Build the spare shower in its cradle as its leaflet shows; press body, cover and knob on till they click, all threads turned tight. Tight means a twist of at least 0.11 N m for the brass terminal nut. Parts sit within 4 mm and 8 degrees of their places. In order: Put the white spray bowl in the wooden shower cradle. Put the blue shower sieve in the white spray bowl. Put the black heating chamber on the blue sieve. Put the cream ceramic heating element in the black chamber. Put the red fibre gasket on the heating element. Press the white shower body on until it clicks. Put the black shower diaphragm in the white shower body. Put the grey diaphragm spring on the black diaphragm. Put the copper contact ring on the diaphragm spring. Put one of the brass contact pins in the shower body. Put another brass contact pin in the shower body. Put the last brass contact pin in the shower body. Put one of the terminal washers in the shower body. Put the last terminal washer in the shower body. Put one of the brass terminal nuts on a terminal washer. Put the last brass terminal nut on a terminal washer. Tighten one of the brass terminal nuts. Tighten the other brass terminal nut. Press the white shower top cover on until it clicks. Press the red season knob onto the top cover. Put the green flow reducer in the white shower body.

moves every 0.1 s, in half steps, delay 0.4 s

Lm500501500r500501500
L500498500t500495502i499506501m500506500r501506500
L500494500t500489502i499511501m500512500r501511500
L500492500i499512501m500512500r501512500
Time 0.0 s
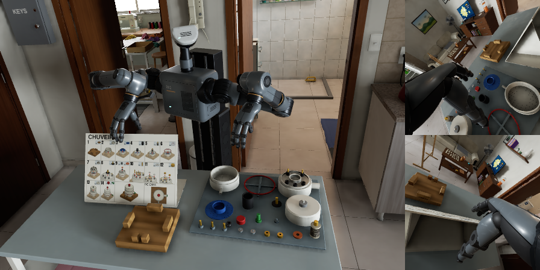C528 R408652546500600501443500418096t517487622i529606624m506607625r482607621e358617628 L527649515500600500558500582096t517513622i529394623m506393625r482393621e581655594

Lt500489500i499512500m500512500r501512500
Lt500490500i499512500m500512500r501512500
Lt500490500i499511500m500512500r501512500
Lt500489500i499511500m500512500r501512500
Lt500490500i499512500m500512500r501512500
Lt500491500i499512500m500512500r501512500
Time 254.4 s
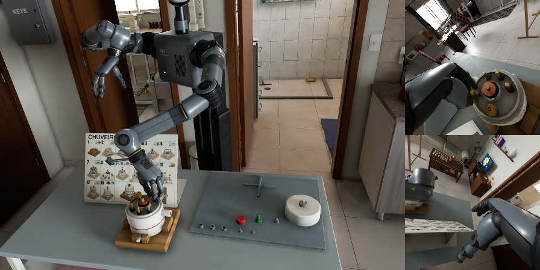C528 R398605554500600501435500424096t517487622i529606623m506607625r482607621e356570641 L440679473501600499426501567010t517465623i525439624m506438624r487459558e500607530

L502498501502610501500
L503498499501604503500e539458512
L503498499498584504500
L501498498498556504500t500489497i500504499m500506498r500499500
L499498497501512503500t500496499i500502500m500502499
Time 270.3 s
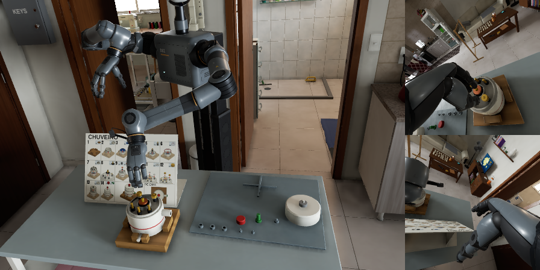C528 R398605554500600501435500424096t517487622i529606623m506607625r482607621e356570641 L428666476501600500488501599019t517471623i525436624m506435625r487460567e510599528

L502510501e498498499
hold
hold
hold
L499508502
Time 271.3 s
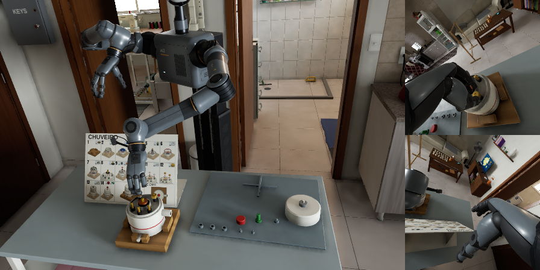C528 R398605554500600501435500424096t517487622i529606623m506607625r482607621e356570641 L426675477500600499491501600019t517471623i525436624m506435625r487460567e508602529

L501500503500570500500t501493498i500503499m500505498r500500498
L501500503500594500500t501487496i500506498m500508498r500500497e556468506
L503500503500606500500r500500497
L503500503502604501500t501487496m500508497r500500497e517446496
L502500501501582503500i500506498r500500497
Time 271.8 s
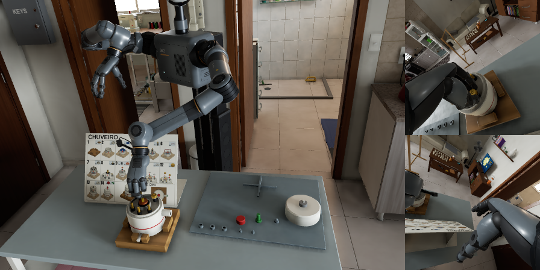C528 R398605554500600501435500424096t517487622i529606623m506607625r482607621e356570641 L426678477501600500513500599013t517467624i525439625m506438624r487460567e511603529

L501498498498552504500t500491497i500504499m500506498r500500498
L499498497499508502500t500497499i500501499m500502499r500500501
L498498499501468498500t500501500i500499500m500499500r500500502
L500500500503432499500i500498500m500498500e505542504
L498500499500406500500t500501500i500498500m500498500
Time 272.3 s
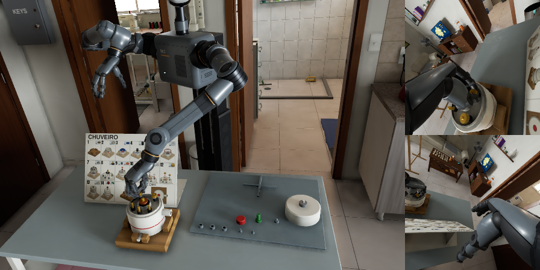C528 R398605554500600501435500424096t517487622i529606623m506607625r482607621e356570640 L427678477500600500583500556010t517466623i525440624m506439625r487460562e519592529

L499500497497392501500t500502500i500498500m500498500
L496498498498388499500
L496500498500388500500i500499500e422534496
L496500498500388500500r500500501
L497500497499386497500
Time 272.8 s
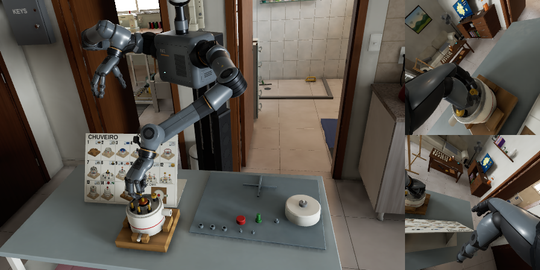C528 R398605554500600501435500424096t517487622i529606623m506607625r482607621e356570641 L427678477501600501545499589015t517468623i525437624m506437625r487460563e519598530

L501500498502388496500m500499500e384524513
L498498499501390498500
L498500499501394498500i500501500m500502499r500500502e377504531
L499500502502414496500i500504500m500506500
L499496502501442498500m500505500r500500502
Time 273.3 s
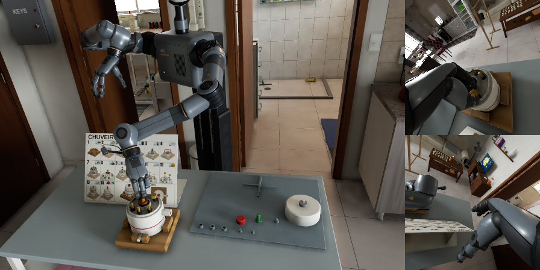C528 R398605554500600501435500424096t517487622i529606623m506607625r482607621e356570641 L426678476499600500444499583018t517470624i525436624m506436625r487460564e498608530

L501498503500482500500i500504500m500499500
L501498503500522500500t500498500i500499500m500501499
L502500501500558500500t501493498i500502499m500504498r500500498e576492467
L502500501500584500500t501488497i500504499m500507498r500500497
L501500503500598500500t501487496i500506498m500507497r500500497
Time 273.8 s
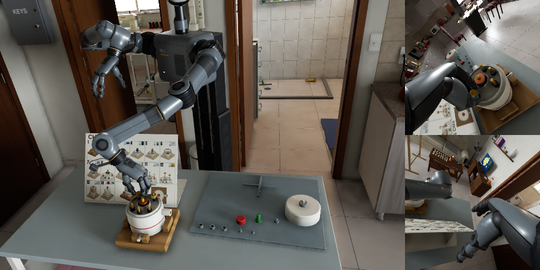C528 R397605554500600501435500424096t517487622i529606623m506607625r482607621e356570641 L426678476500600500402500522015t517470623i525439624m506439625r487460566e470610538

L501498503500606500500t500487496m500507497r500500497e609472476
L501498503499612502500r500500497
L501500503499614502500r500500497
L503498503499612502500r500500497e591466499
L503498503500612500500
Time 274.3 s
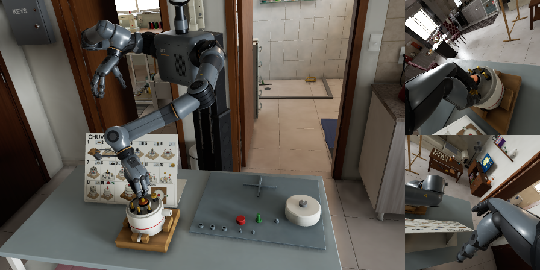C528 R398605554500600501435500424096t517487622i529606623m506607625r482607621e356570641 L426678476501600500437500578010t518467623i525440624m506440624r487460564e489608531

L501498503500612500500r500499497
L501500503501608503500e538458503
L502500501501594503500e510444498
L501498498501572503500r500499499
L501498498499540502500t500493498i500503499m500505498
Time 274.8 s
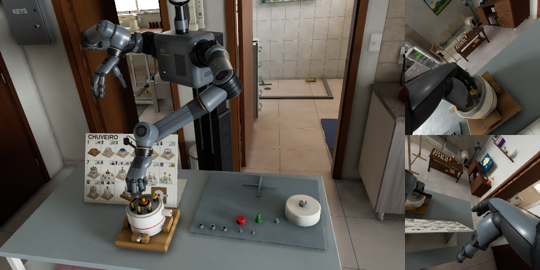C528 R398605554500600501435500424096t517487622i529606623m506607625r482607621e356570641 L427678477502600500537499593010t517466623i525440624m506440624r487460559e514599529

L499498497499496502500t500499500i500501500m500501500r500500501
L498498499500456500500t500501500i500499500m500499500r500501501e513530505
L498500499500422500500t500501500i500498500m500498500
L499500497500400500500i500498500
L497498497500392500500
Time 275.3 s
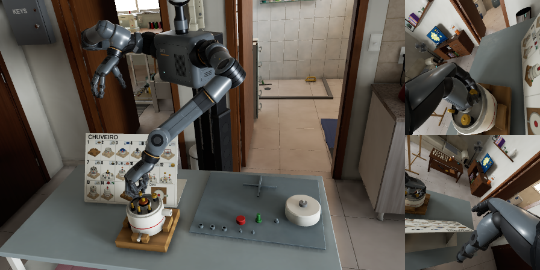C528 R398605554500600501435500424096t517487622i529606623m506607625r482607621e356570641 L427678477500600499584500554011t517467623i525440624m506440624r487458557e518589529

L494498498500388500500
L494500498498386499500
L497500497499388497500e402536501
L499500497501388498500t501500499
L499498497501388498500e386518514
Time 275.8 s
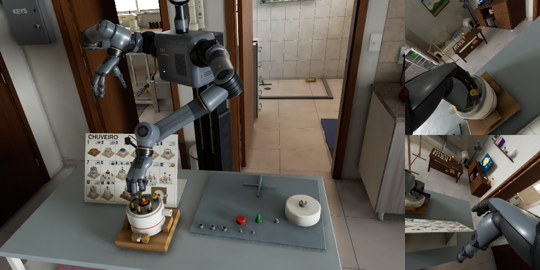C528 R398605554500600501435500424096t517487622i529606623m506607625r482607621e356570641 L427678477500600501519499598015t517469623i525438624m506437624r487459558e515599529

L499500497502390496500t501499499
L498498499502398496500t500502501i500501501m500503500r500501509e377506536
L498500504501422498500t499503501i500503500m500505500
L499498502498448499500i500504500m500499500
L501498503501474498500t500497499i500501499m500501499
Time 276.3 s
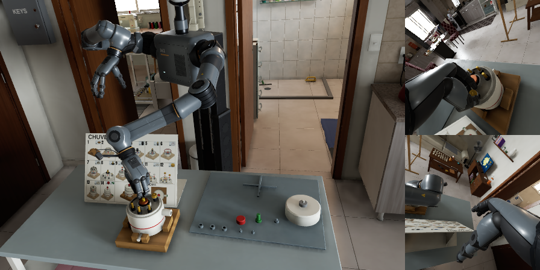C528 R398605554500600501435500424096t517487622i529606623m506607625r482607621e356570641 L427678476499600500424499565016t518470622i525438624m506437624r487459558e490608531

Lt501490498i500502499m500503498r500499498
Lt501484496i500506498m500508497r500500497
Lt500491498i500504499m500505498r500500497
L501500498498504499500i500504499r500500497
L500500500498520499500t501492498r500500497
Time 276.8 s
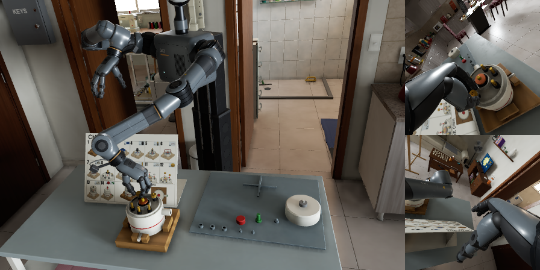C528 R398605554500600501435500424096t517487622i529606623m506607625r482607621e356570641 L427678476500600501402500518014t517470623i525440624m506439624r487460567e468609539

L500500500500542500500t501491498r500500497
L500500500499570502500i500505499r500500497e593484458
L502500501499590502500t500490497i500506498m500505498
L501498503500604500500t500488497m500506498r500499497
L500500504502608501500t500488496
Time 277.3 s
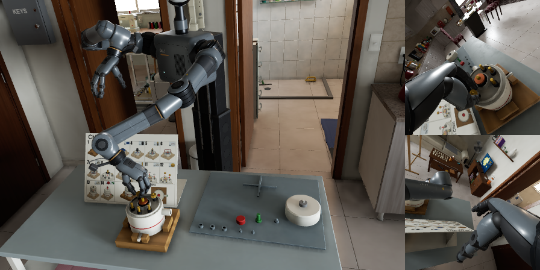C528 R397605554500600501435500424096t517487622i529606623m506607625r482607621e356570641 L426678476501600500404501529011t517468623i525441624m506440624r487460562e470609538

L500500504502610501500e602466488
L500500504499612502500r500499499
L500498504499614502500
L501498503502612501500e573468506
L499500502501602503500
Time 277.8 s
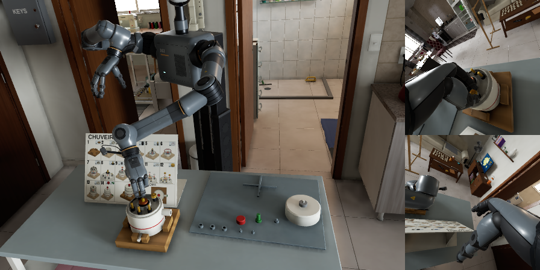C528 R398605554500600501435500424096t517487622i529606623m506607625r482607621e356570641 L426679476501600500463500593010t518467623i525441624m506440624r487459558e496604529

L499500502499592502500e527460503
L500500500499582502500
L500500500501564503500
L500498500502536501500t500493498i500504499m500504498e489474495
L498498499500496500500t500499500i500501500m500501500
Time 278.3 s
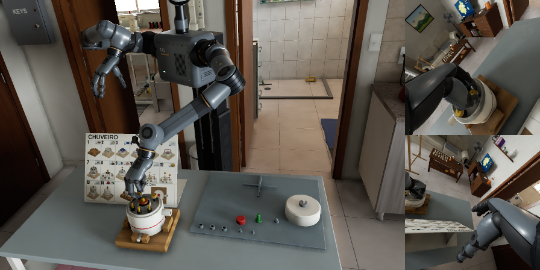C528 R398605554500600501435500424096t517487622i529606623m506607625r482607621e356569641 L427679477501600500559499581010t518467623i525441624m506440624r487458557e517595529

L497500501500458500500t500501500i500499500m500499500
L498498499500422500500t500501500i500498500m500498500e506548502
L499498497500400500500i500498500m500498500
L497498497498390499500
L497498497498388499500i500499500
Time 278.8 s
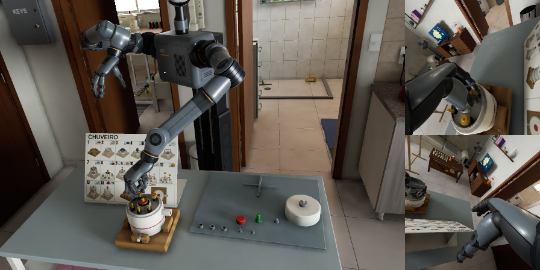C528 R398605554500600501435500424096t517487622i529606623m506607625r482607621e356570641 L426678477501600500580500560012t517468623i525441624m506439624r487458557e517588529

L497498497498386499500e419530497
L500498496499386497500
L500498496499386497500
L501500498501386498500e387524516
L500498500501390498500
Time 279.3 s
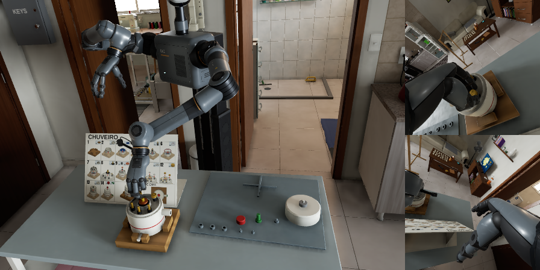C528 R398605554500600501435500424096t517487622i529606623m506607625r482607621e356570641 L426678477500600501498499600015t517469623i525439624m506437625r487458557e511600528

L500498500499398497500t500498501i500502501m500503500r500502510e382510536
L501500503502420496500t500497501i500504501m500501500
L499496502501450498500t500496500i500504500
L501498503498494499500t500497499i500502499m500503499
L501498503498534499500t501492497i500505497m500506497r500500498
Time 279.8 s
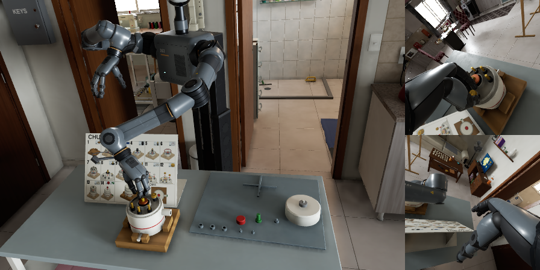C528 R398605554500600501435500424096t517487622i529606623m506607625r482607621e356570641 L426678476499600501413499550015t517469623i525438624m506436625r487458557e484607532

L501498503500568500500t501487496i499508497m500509497r500500497e585480462
L501498503500592500500t501486495r500500497
L503496503500604500500m500508497r500500497
L503496503500610500500r500500497
L503498503499610502500t500487496r500500497e600468487
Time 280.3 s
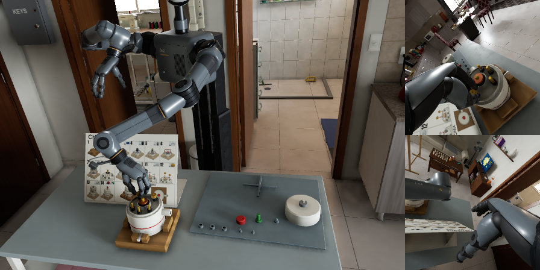C528 R398605554500600501435500424096t517487622i529606623m506607625r482607621e356570641 L426678476500600500412500547010t518466623i525441624m506438624r487460565e479606533

L501498503499612502500r500500497
L501496503499612502500
L504498502499612502500r500499497e572466504
L503498499501608503500
L503498499502602501500e525462502
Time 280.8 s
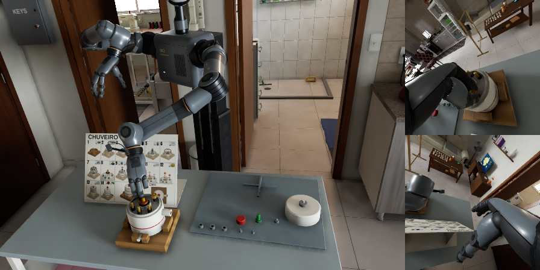C528 R398604554500600501435500424096t517487622i529606623m506607625r482607621e356570641 L426678477501600500483500599009t518466623i525442624m506438625r487460561e501600528

L503498499499584502500r500499499e503454499
L501498498499562502500t500488496
L502496496499524502500t500494498i500502499m500504498
L499496497500484500500t501500500i500499500m500499500r500501501
Re500502500 L498498499500448500500t500501500i500499500e514538503
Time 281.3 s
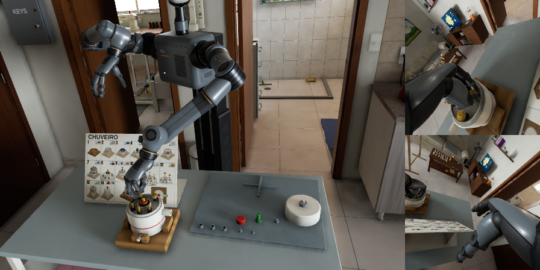C528 R398604554500600501435500424096t517487622i529606623m506607625r482607621e356570641 L427679478501600500574499568009t518465623i524442624m506438625r487459557e517591529

L499498497500418500500t500501500i500498500m500499500
L499498497500400500500t500502500i500498500m500498500
L497498497500392500500t500502500i500497500m500498500
L496500498498388499500
L496500498498388499500m500500499e415532495
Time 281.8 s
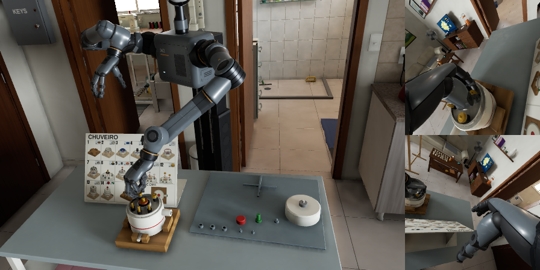C528 R398605554500600501435500424096t517487622i529606623m506607625r482607621e356570641 L427678477501600500568499573012t518467623i525441624m506436625r487459558e517589529

L496502498501388498500t500501500i500498500m500501500r500501504
L497500497501388498500t499501500m500501500r500501506
L500502500502388496500e386524520
L500500500502390496500r500500504
L497498501501402498500t500496500i500503500m500505500r500500504e383510536
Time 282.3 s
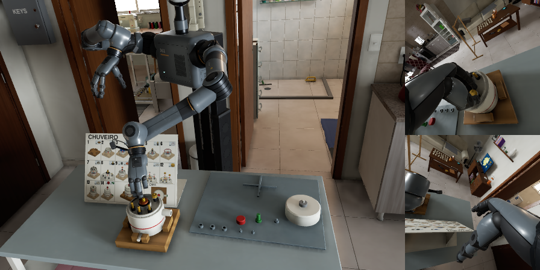C528 R398605554500600501435500424096t517487622i529606623m506607625r482607621e356570640 L426678477499600500473500596017t518469623i525438624m506435624r487459558e505600528

L499500502501428498500i500504500
L497498501501454498500t500496500m500500499
L499500502501478498500t500501500i500504500m500499499
Lt500496499i500501500m500505499r500500499
Lt501491497i500504498m500509498r500500497
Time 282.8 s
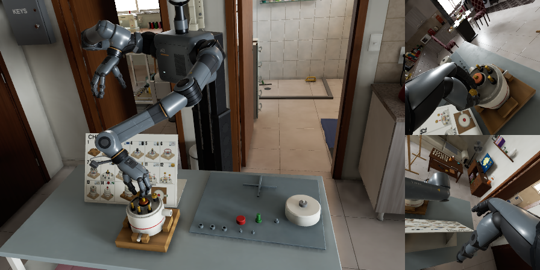C528 R398605554500600501435500424096t517487622i529606623m506607625r482607621e356570640 L426678476500600500405500532015t517468623i525437624m506437625r487460566e476606534

Lm500507498
L499498502499508502500t501490497r500500497
L499498502499524502500r500500497
L502498501500548500500r500500497
L502498501500574500500r500500497e588476460
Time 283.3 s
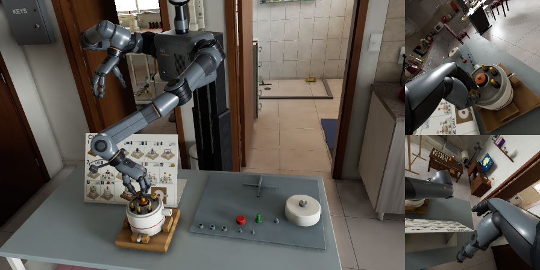C528 R398605554500600501435500424096t517487622i529606623m506607625r482607621e356570640 L426678476501600500402500518011t517467623i525440624m506439625r487460565e466607540

L502498501500594500500t500489497i500504499m500507497r500500497
L503498503500604500500t500488496i500505499
L503498503499610502500t500486496i500506499m500508497r500499498e608464480
L501498503501612503500
L501498503502612501500r500499499
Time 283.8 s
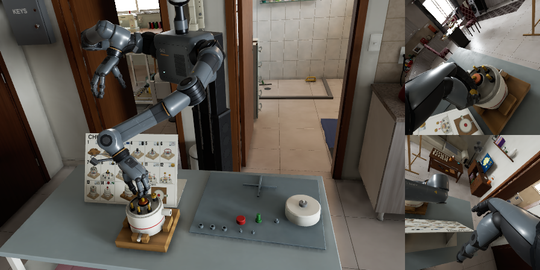C528 R398605554500600501435500424096t517487622i529606623m506607625r482607621e356570641 L426678476500600500419500558011t518466623i525440624m506439625r487460560e480605533

L502498501500612500500m500508496r500499499e583468504
L502498501499610502500
L502498501501604503500
L502500501501598503500r500499499e521460502
L501498498501580503500
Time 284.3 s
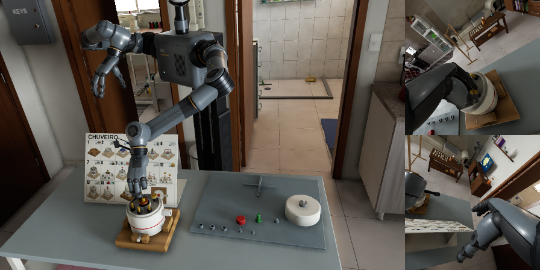C528 R398605554500600501435500424096t517487622i529606623m506607625r482607621e356570641 L426678477501600500508500600010t517466623i525440624m506439625r487459558e507596528

L501498498499558502500t501488496i500505498m500508497
L499498497499520502500t500495498i500502499m500504498e490482498
L499498497500480500500t500501500i500499500m500499500r500501501
Re500502500 L499498497501446498500e516538504
L499498497500418500500t500501500i500498500m500498500
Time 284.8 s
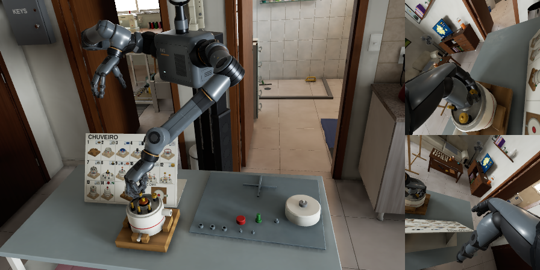C528 R398605554500600501435500424096t517487622i529606623m506607625r482607621e356570640 L427679477501600500582499558010t517466623i525440624m506439625r486457556e516587528

L499498497499402502500t500501500i500497500m500498500
L497498497497394501500t500502500m500498500
L496500498498388499500i500498500m500499500e430528493
L496500498501388498500t501501500i500499500
L496500498501390498500
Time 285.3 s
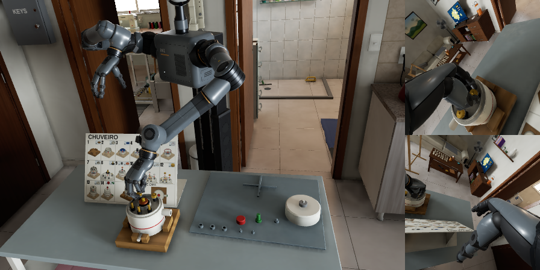C528 R398605554500600501435500424096t517487622i529606623m506607625r482607621e356570641 L427678477501600501553499585015t516468623i525438624m506436625r487458557e517591529

L499502497501388498500
L501502498502388496500e390528520
L498500499502390496500r500501502
L497498501501402498500i500503500m500505500r500501510e385518537
L498500504503426499500i500504500r500501509
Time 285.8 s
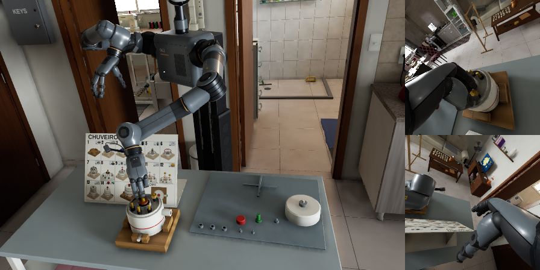C528 R397605554500600501435500424096t517487622i529606623m506607625r482607621e356570640 L426678476499600500454500589018t517470624i525436624m506435625r487458557e499600528

L499498502501462498500i500504500m500505500
L499498502500504500500i500504500m500500499
L500498500500542500500t500496499i500500499m500502499
L500498500498572499500t501491498i500503499m500505498r500500498e584478463
L501500503498592499500t501486496i500505498m500507497r500500497
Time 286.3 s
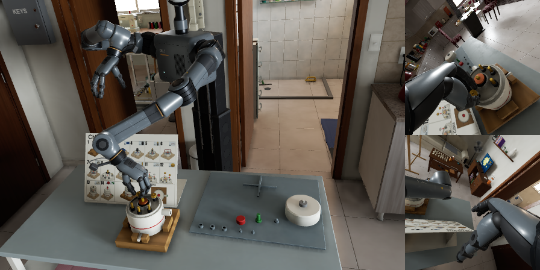C528 R397605554500600501435500424096t517487622i529606623m506607625r482607621e356570640 L426678476500600501403500524015t517470624i525439624m506439625r487460566e472606536

L501500503500602500500t501486496m500508497
L501500503502608501500i500505499m500509497r500500497e602464479
L503500503501612503500t500487496r500500497
L503500503501612503500m500509496r500500497
L503500503500612500500i500505498r500500497e584468502
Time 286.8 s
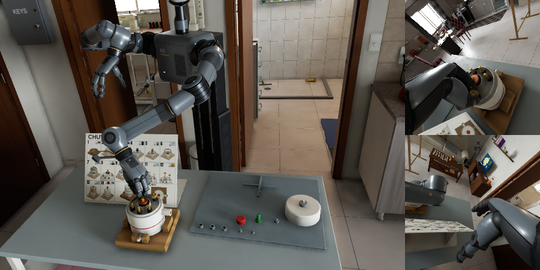C528 R398605554500600501435500424096t517487622i529606623m506607625r482607621e356570641 L426678476501600500431501572010t518467623i525441624m506440624r487460564e485603531

L504500502500612500500
L504500502501602503500t499487496r500499497
L504500502501592503500e528468505
L504500500502580501500
L503500499500562500500t500488496r500499499
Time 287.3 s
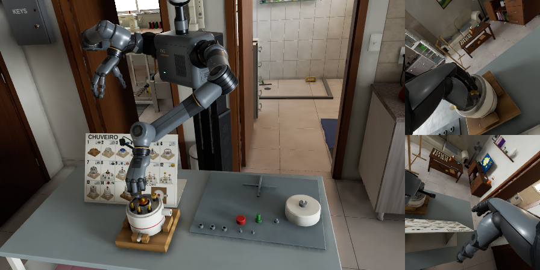C528 R398605554500600501435500424096t517487622i529606623m506607625r482607621e356570641 L426678477501600500527500596010t518467623i525442624m506440625r487460560e510594528

L501500498499532502500t500493498i500502499m500505498
L501500498499492502500t500499500i500501500m500501500r500500501
L499500497502454501500t500501500i500499500m500499500r500501501
L499500497502422501500t500501500i500498500m500498500
L499500497500402500500t500501500i500497500m500498500
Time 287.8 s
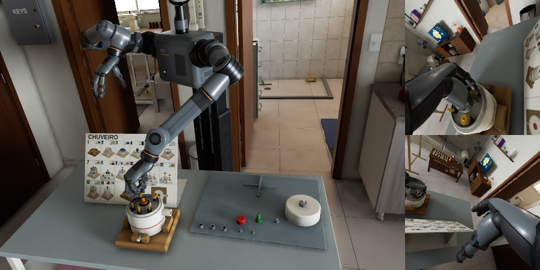C528 R398605554500600501435500424096t517487622i529606623m506607625r482607621e356570641 L427678477501600500584500554010t517467623i525442624m506439625r487458557e515586528

L497498497498392499500t500501500
L495498496498388499500
L495498496498388499500
L496500498501388498500e407532500
L499500497501388498500
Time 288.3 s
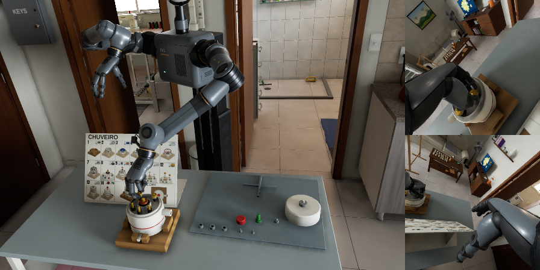C528 R398605554500600501435500424096t517487622i529606623m506607625r482607621e356570640 L427678477500600501539499592015t517469623i525438624m506437625r487459558e516592528

L499498497499388497500
L500500500501388498500i500499501m500499500r500501503e383528527
L499500502502398496500t500497500i500501500m500505499r500501509
L497498501501422498500t500495500i500503500m500506499e397512540
L499500502501448498500i500504500m500501499
